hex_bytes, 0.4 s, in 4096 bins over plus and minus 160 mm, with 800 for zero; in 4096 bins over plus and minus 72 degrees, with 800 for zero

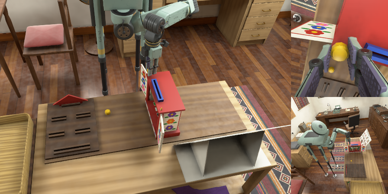R 58 786 904, -1 100 -1, 51 0 -86, 26. Base. Camera 1782, 3 74 68, 100 -5 0

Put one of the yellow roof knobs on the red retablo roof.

7FD7FA85280980B800FFF800800800
